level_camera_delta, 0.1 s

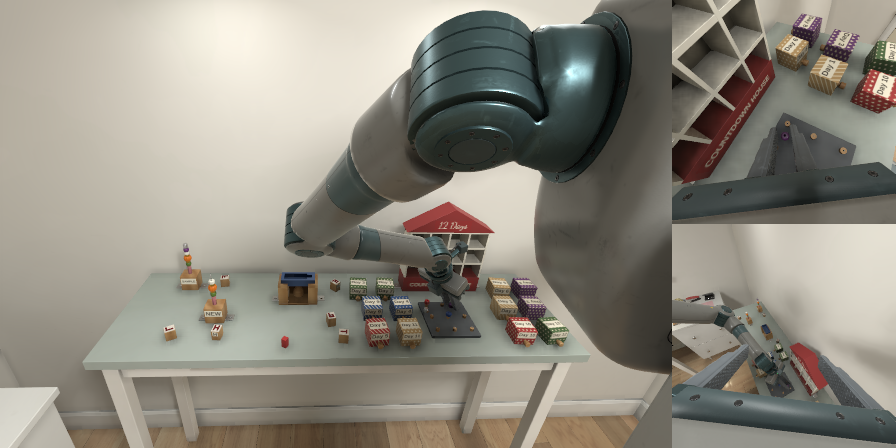R 456 64 752, -69 65 32, 52 13 85, 128. L 370 634 811, 44 83 34, 61 0 -79, 23. Base. Camera 662, 2 43 90, 100 -4 0

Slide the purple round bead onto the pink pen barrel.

R500500500500500500500 L500500500500500500497 B500500500
